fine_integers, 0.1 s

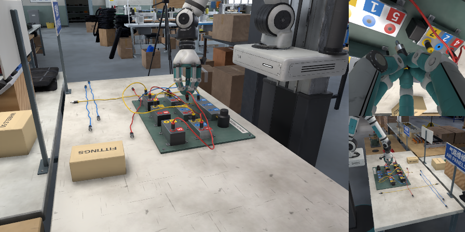R 423 19 131, 10 28 -96, 45 85 29, 8, tips 0 -12 147, 11 -4 147, 7 9 147, -7 9 147, -12 -4 147. Base. Camera 791 914 437, -31 -87 -39, -94 34 0
42262,1936,13134,7361,29916,4569,756,0,-1198,14691,1146,-425,14738,748,914,14725,-737,889,14722,-1150,-426,14738,0,0,0

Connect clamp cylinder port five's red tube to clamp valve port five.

42388,1580,10051,6652,29663,4705,0,0,-1061,14719,991,-364,14664,237,629,14464,-237,689,14422,-983,-353,14656,3,1,-2
